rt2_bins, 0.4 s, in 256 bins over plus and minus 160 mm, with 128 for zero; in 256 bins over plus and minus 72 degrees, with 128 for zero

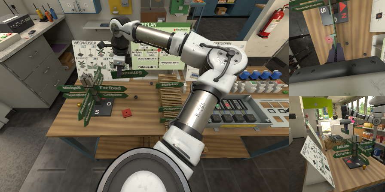R 717 120 1087, -1 19 -98, 100 5 1, 3. Base. Camera 247 -1 1462, 65 -1 -76, -2 -100 0

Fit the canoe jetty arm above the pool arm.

0 124 203 145 129 127 123 254 128 128 128
